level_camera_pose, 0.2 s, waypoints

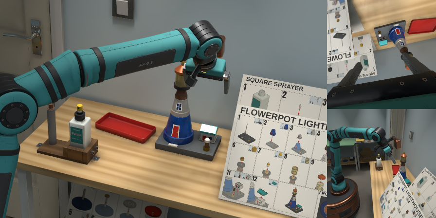R 175 748 1497, 16 86 48, -95 0 31, 110. Camera 1069, 3 49 87, 100 -5 0
R544687624516586548405500531110

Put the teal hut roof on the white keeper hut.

done
